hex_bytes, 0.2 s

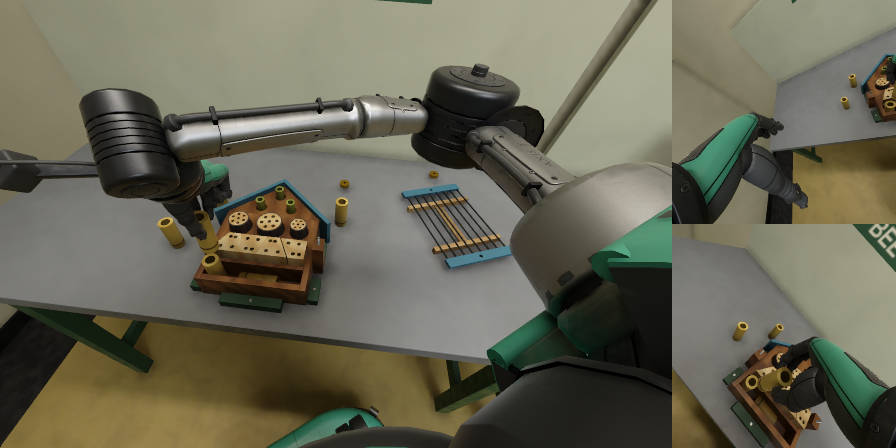R -194 314 280, -2 100 0, -23 0 97, 24, tips 15 28 125, 24 68 125, 6 66 125, -10 42 59, -21 41 54. L -464 108 90, 0 100 0, 32 0 -95, 96, tips 15 12 123, 21 -106 124, 4 -106 125, -13 -107 122, -28 -104 102. Base. Head -28 43. Camera 505, 3 74 67, 100 -4 0

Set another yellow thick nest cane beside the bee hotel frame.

AAA8D67EE7FC81A805E8080C8247F27F77EA7FB800800800800800800800800800800800800800800800000800800800800800800800800800800800800800800800800800800800800
